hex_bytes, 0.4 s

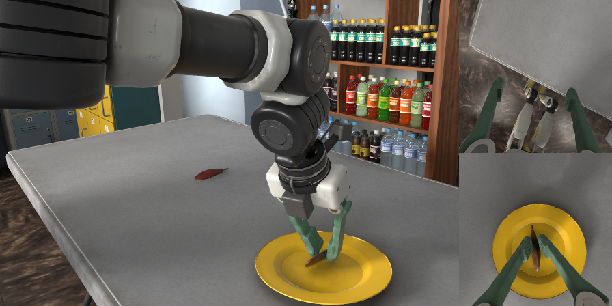R 127 345 598, 24 91 35, 82 0 -57, 13. L -476 104 1106, 0 100 0, 81 0 -59, 124. Camera 1123, -1 30 95, 100 5 0

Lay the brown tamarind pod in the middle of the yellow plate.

7D37FA866800800800EDC800800800800800800000
